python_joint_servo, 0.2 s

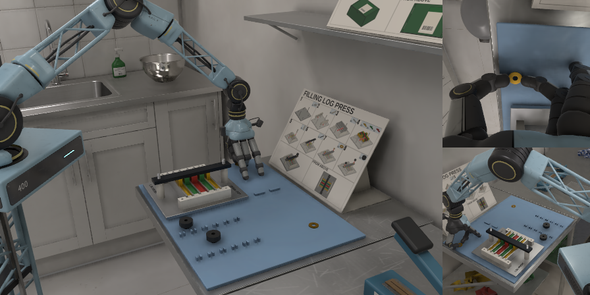R joints -66 58 -26 84 32 45 79, 566 581 820, 1 0 -100, 62 -78 1, 20, tips 0 -24 158, 30 108 169, 0 19 160, -30 111 168. Torso joints 523. Camera 896 -881 1489, -24 90 -37, 97 24 -4
arm.servo_j([-1.149, 1.015, -0.462, 1.463, 0.551, 0.791, 1.383])
arm.gripper.move(0.020)
arm.move_thumb(0.000, -0.024, 0.158)
arm.move_index(0.030, 0.108, 0.169)
arm.move_middle(0.000, 0.019, 0.160)
arm.move_ring(-0.030, 0.111, 0.168)
torso.move(0.523)

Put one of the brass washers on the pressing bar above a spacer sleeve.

arm.servo_j([-1.141, 1.015, -0.452, 1.463, 0.558, 0.790, 1.373])
arm.gripper.move(0.005)
arm.move_thumb(0.000, -0.021, 0.157)
arm.move_index(0.030, 0.101, 0.173)
arm.move_middle(0.000, 0.014, 0.158)
arm.move_ring(-0.030, 0.110, 0.168)
